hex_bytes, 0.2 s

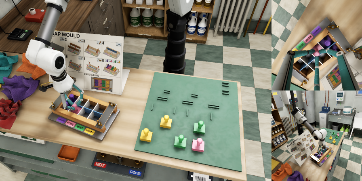R -341 827 619, 1 100 2, 11 -2 99, 16, tips 0 -15 198, 12 8 199, -13 8 199. Base. Camera 914, -5 76 64, 100 6 0

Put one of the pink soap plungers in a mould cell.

7FA80483C800800800FD7800800800800800800800800800800800800
